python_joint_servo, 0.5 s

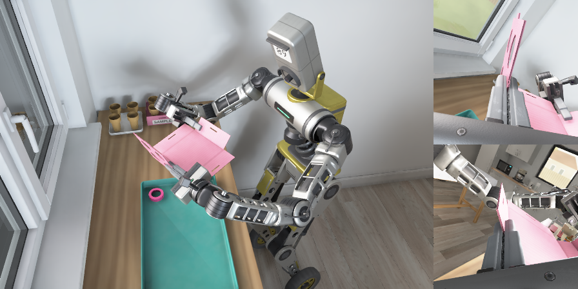R joints 46 24 -14 93 -56 87 -89, 426 -74 308, -26 97 0, 74 20 64, 1. L joints 66 25 -24 65 -66 69 -33, 611 105 350, 26 -97 -1, -89 -24 38, 1. Torso joints 406. Base. Camera 881 898 1147, -36 -67 -65, -88 48 0
right.servo_j([0.796, 0.418, -0.252, 1.623, -0.977, 1.513, -1.550])
right.gripper.move(0.001)
left.servo_j([1.145, 0.439, -0.426, 1.135, -1.143, 1.196, -0.573])
left.gripper.move(0.001)
torso.move(0.406)
base.move(0.000, 0.000, 0.000)

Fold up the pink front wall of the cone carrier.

right.servo_j([0.801, 0.448, -0.295, 1.589, -0.942, 1.500, -1.352])
right.gripper.move(0.000)
left.servo_j([1.012, 0.473, -0.348, 1.456, -1.232, 1.133, -1.067])
left.gripper.move(0.000)
